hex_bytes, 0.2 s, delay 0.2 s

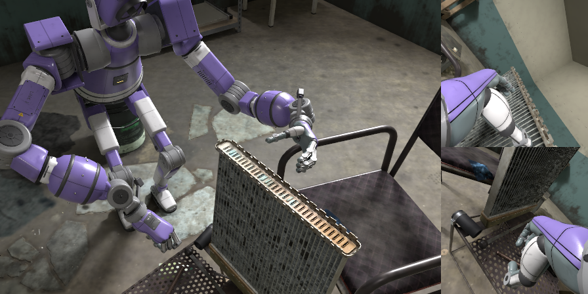R -175 966 630, 0 100 0, 91 0 -42, 19, tips 16 23 107, 17 71 108, 6 43 74, -10 40 66. L 161 665 710, -76 -11 -64, -65 0 76, 90, tips 15 6 124, 21 -99 125, 4 -99 125, -12 -100 122. Camera 1495, -1 68 74, 100 1 0

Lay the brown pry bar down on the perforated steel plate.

done
